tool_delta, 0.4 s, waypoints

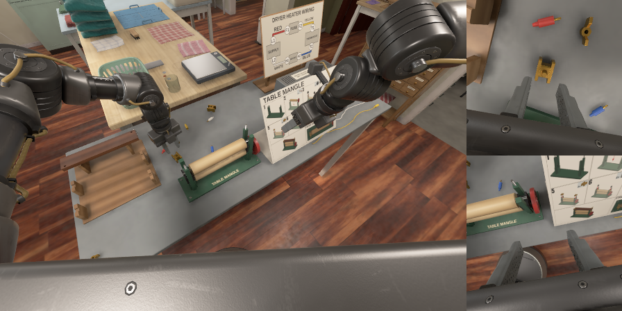R 183 385 372, -23 91 36, 84 0 54, 64. L -257 611 449, 0 100 0, 72 0 69, 37. Base. Camera 692, 0 83 56, 100 0 0

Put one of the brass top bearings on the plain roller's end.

R500500500 L500500550500500500500 B500500500
